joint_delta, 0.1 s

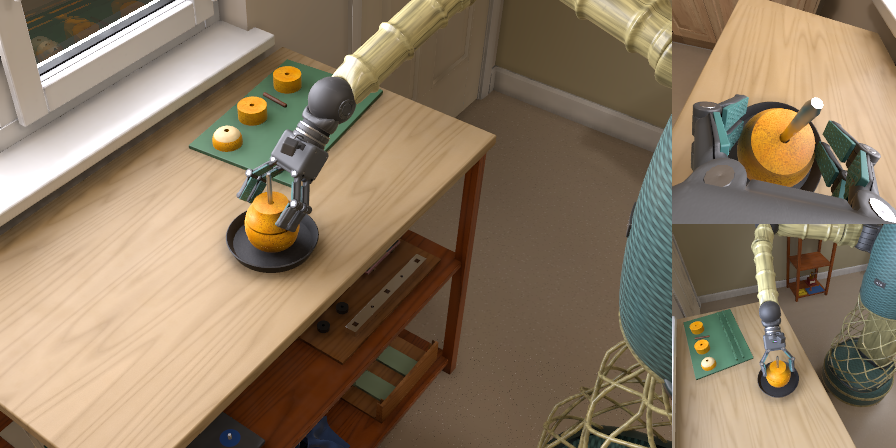R joints 101 34 64 101 102 23 -7, 813 58 89, 28 66 -69, 92 -39 0, 94. Torso joints 597. Camera 231 1165 1195, 28 -68 -67, -93 -38 0

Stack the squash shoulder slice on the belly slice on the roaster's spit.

R499500501499501500499518
